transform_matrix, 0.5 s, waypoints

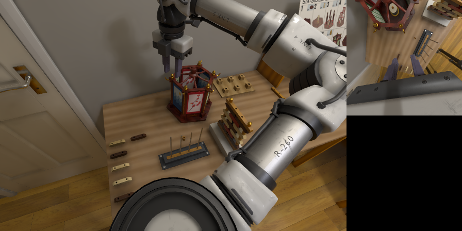R 689 4 348, 0 0 -100, -62 -78 0, 34. Base. Head 0 52. Camera 245 0 679, 62 0 -79, 0 -100 0
matrix: 0.783 -0.622 0.001 0.689 -0.622 -0.783 0.001 0.004 0.000 -0.001 -1.000 0.348; gripper: 0.034
base: 0.000 0.000 0.000
head: 0.001 0.908

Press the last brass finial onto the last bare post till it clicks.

matrix: 0.784 -0.621 0.003 0.687 -0.621 -0.784 0.000 0.003 0.002 -0.001 -1.000 0.349
head: 0.000 0.906
